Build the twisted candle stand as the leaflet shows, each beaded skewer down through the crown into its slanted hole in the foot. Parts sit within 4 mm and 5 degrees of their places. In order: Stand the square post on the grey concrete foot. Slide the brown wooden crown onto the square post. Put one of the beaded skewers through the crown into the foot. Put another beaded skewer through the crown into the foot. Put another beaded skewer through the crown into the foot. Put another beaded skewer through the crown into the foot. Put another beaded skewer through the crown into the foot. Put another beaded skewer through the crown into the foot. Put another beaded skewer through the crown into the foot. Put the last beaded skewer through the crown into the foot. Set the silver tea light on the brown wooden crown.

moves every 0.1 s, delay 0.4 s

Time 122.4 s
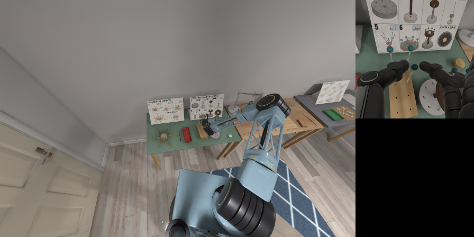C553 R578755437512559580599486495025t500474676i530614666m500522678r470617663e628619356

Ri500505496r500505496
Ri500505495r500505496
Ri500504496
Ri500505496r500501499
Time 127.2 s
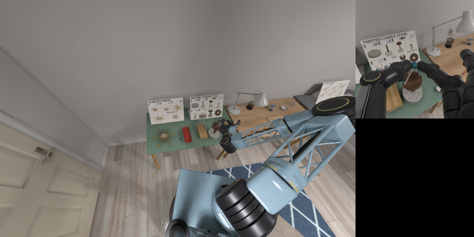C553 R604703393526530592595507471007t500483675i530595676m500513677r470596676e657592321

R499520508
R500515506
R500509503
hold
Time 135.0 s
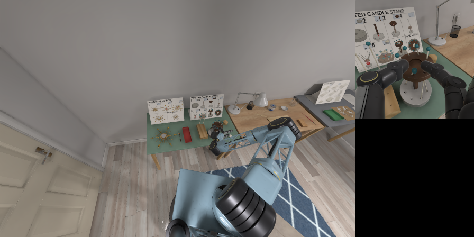C553 R601753411530527591594506467023t500476676i530625657m500522678r470625657e650643337

R464492538491490500500
R464492537491490500500
R466494536492490501500
R468496534492491500500
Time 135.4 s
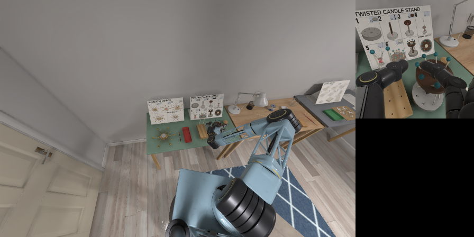C553 R589748422520535591597503477025t500475676i530625657m500523678r470625657e644632344

R475500527493493500500
R481504520495495500500
R491507510497497501500
R497506505
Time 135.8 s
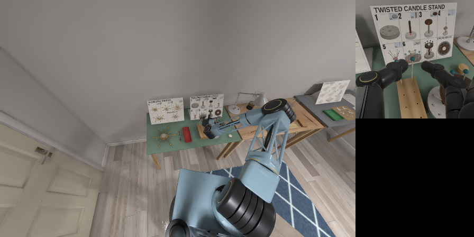C553 R574745437509545589600501490025t500475676i530625657m500523678r470625657e634622352

R501505500
hold
hold
hold
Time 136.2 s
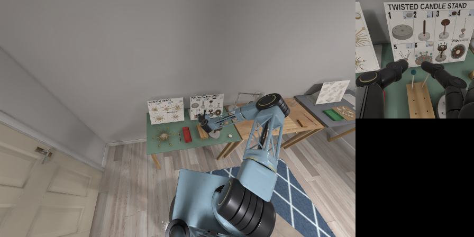C553 R565746446502551586600500497025t500475676i530625657m500523678r470625657e628619356

R501504501
R501507501
R501512501500499499500
R501515501
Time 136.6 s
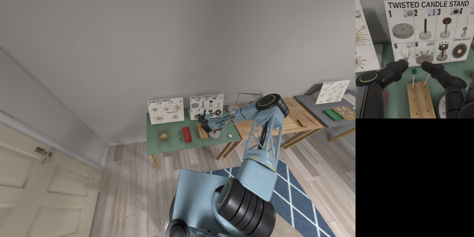C553 R565747446502552586600501498025t500475676i530625657m500523678r470625657e628620356

R500517501
R500515501t500502500m500498500
R500512501t500502499m500497499r500499501
R501508500t500506498i500497503m500491497r500497503
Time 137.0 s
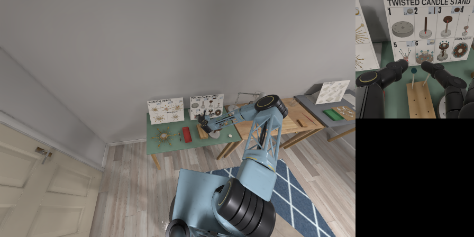C553 R565750446501552586600500498025t500475676i530625657m500523678r470625657e627622356

Rt500501500i500499500m500499500r500500499
Rt500503499i500499501m500496499r500499501
Rt500500501i500502498m500502502r500502498
Rt500503501m500498501
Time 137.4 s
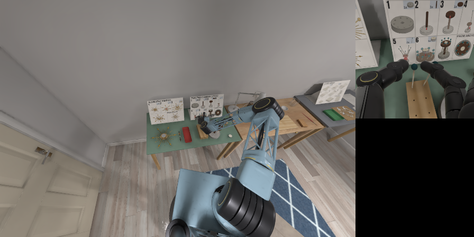C553 R565755446501552586600500499019t500477675i530624657m500519677r470624658e627627357

Rm500498501
Rt500504500m500496500
Rt500505500m500495500
Rt500501500m500499500
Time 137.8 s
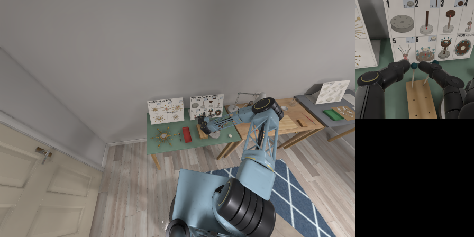C553 R565756446501552586600500499016t500479675i530623659m500518678r470622659e627627357

Rt500504498i500502498m500492496r500501499
Rt500509496i500498501m500484493r500497502
Rt500512495i500494504m500480491r500493505
Rt500512495i500493505r500492506
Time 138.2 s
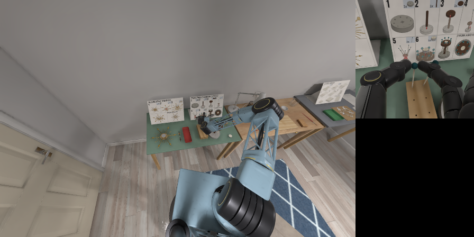C553 R565755446501552586600500499011t500482676i530621660m500516679r470622659e627627357

Rt500512495i500496503r500495504
Ri500499501r500498501
Ri500501500
hold
